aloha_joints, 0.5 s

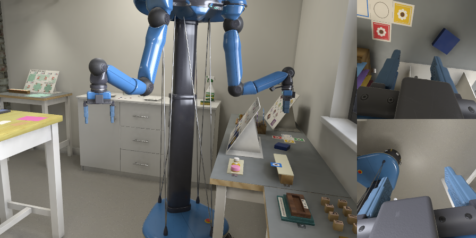R joints 48 13 102 0 -115 -48, 359 -531 1038, 0 0 -100, 0 -100 0, 94. L joints 75 2 114 4 -113 -15, 186 559 1023, 8 2 -100, 85 -52 6, 55. Torso joints 841. Base. Camera 1556 -556 1318, -93 30 -22, 29 95 4
[1.316, 0.029, 1.984, 0.076, -1.975, -0.259, 0.59, 0.846, 0.228, 1.782, -0.001, -2.010, -0.846, 1.00, 0.841, 0.000, 0.000, 0.000]

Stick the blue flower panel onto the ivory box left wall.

[0.979, -0.104, 2.163, 0.101, -1.970, 0.092, 0.59, 0.846, 0.229, 1.781, 0.000, -2.010, -0.846, 1.00, 0.841, 0.000, 0.000, 0.000]
